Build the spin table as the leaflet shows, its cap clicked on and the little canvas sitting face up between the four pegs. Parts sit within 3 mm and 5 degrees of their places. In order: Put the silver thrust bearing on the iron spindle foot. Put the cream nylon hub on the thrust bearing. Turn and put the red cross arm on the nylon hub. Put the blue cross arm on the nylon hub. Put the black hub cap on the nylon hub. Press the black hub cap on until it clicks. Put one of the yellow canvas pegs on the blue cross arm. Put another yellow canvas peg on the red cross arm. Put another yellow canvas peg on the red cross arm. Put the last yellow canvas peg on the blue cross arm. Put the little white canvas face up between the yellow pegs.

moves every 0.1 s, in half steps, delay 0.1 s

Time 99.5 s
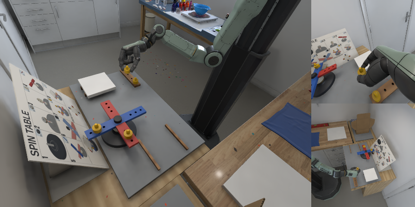C545 R473610416490564424401501514013t519533648i520578650m508552576r487550569e591601452

R482488405500508500500
R483498403498506499500
R483502403497506501500
R482506405499508502500
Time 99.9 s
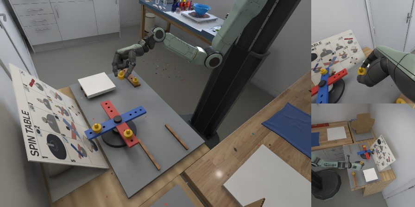C545 R469608395486564424402501519014t519533648i520578650m508554576r487551567e588600447

R483510408500508500500
R484516410500508500500
R484520415499508502500
R487520429500506500500
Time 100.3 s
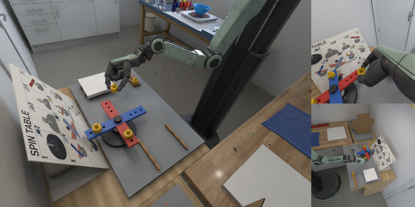C545 R465610374482563425403501524014t519533648i520578650m508554576r487551567e583598440

R489516445500504500500
R492514462
R496508474500502500500
R498502488
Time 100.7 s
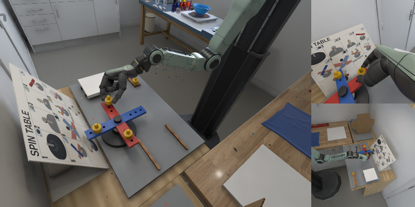C545 R462613363480563425404501527014t519533648i520578650m508554576r487551567e581597437

R501502498
hold
hold
hold
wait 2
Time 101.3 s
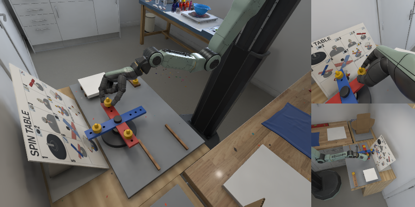C545 R462614362479563426404501527014t519533648i520578650m508554576r487551567e580597436

R500502500
R500506500
R500508500
R500510500
R500510500
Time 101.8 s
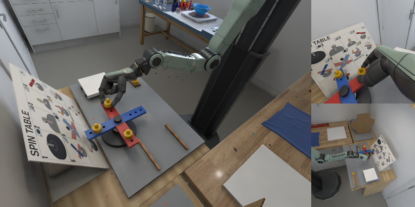C545 R462616362479564426404501527014t519533648i520578650m508554576r487551567e580597436

R500510500
R500508500
R500508500
R500510500
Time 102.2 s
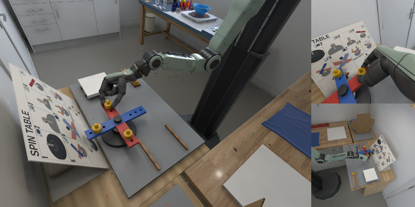C545 R462617362479563426404501527014t519533648i520578650m508554576r487551567e581597436

R500508500
hold
hold
Rt503512497i502488497r500501500
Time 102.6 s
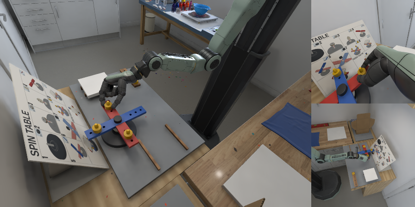C545 R462619362479563426404501527014t519533648i520578650m508554576r487551567e581597436

Rt501504499i501496499
Rt499500500i500501500r500499500
Rt499499500r500499500
hold
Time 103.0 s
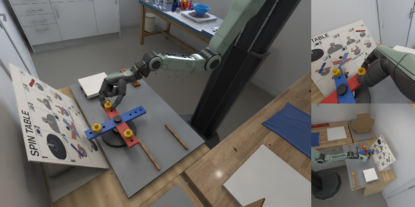C545 R462619362479563426404501527016t519532649i521580650m508554576r487551568e581597436

Rt500499500i500501500
Rt500497500i499503500
Rt500493500i499508500m500499504r500499503
Rt500493500m500498508r500499506
Rt501496500m500498509r500499506
Rt500499500m500499508r500499507
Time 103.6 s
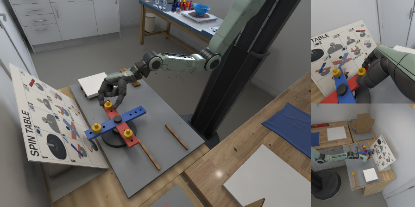C545 R462619362479563426404501527026t519524649i519587650m508553582r487549572e581597436

Rm500500505r500499506
R501498503r500499505
R504484511m499501502r500500503
R507472520
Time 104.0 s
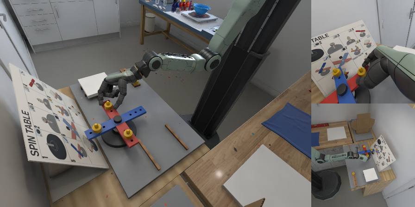C545 R462618362479564426404501527027t519524649i519588650m508552588r487548579e581597436

R511476540
R518490560m500500501
R525506578499500502500
R529514589
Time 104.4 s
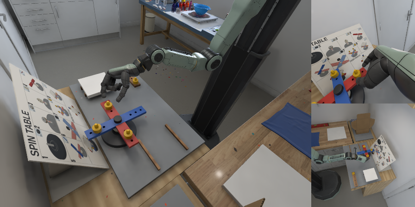C545 R466614373479563426404500528027t519524649i520589650m508552589r487548580e588599442

R530520593497498501500
R528520592
R528520592
R528520592
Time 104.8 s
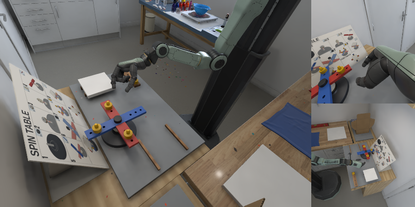C545 R472618394479562425404500527027t519524649i520589650m508552589r487548580e599602449

R530520593497500501500
R530520593
R530522593
R529520591500498500500
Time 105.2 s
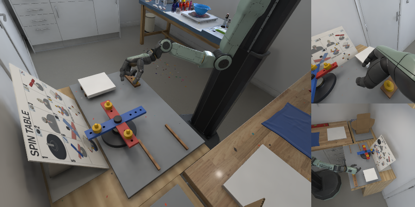C545 R478622412479561424404500527027t519524649i520589650m508552589r487548580e606603451

R527520590
R526520587498500499500
R524518576498500499500
R520514561
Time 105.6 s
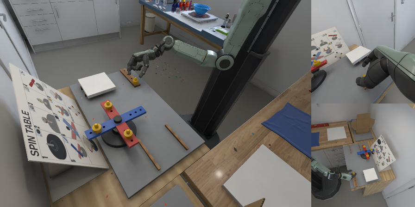C545 R485627435479560423404500526027t519524649i520589650m508552589r487548580e611603451

R512510544
R507508529
R504504515500498500500
hold
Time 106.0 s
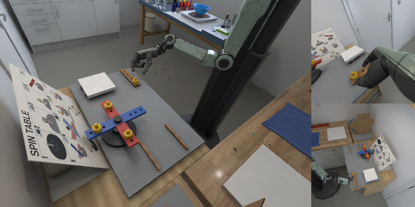C545 R488629443479560423403500526027t519524649i520589650m508552589r487548580e610603452

hold
hold
R494506482
R489512465
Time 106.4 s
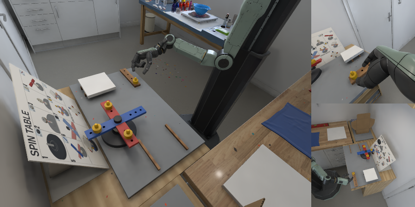C545 R488629444479560423403500525027t519524649i520589650m508552589r487548580e610603452

R488516456
R487518455501500498500
R490520463
R494522473
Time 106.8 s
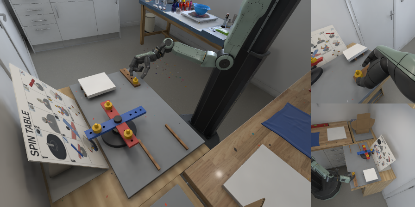C545 R485633434480560423403500525027t519524649i520589650m508552589r487548580e610603452

R496518483
R497512492
R499506497
hold
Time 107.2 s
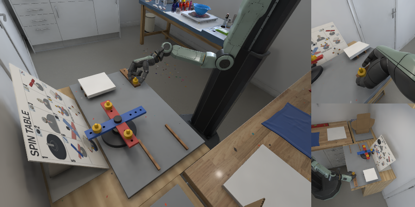C545 R484636430480560423403500525027t519524649i520589650m508552589r487548580e610603452

hold
hold
Rt500503500i500495500
Rt500507500i500492500
Rt500510500i501489500
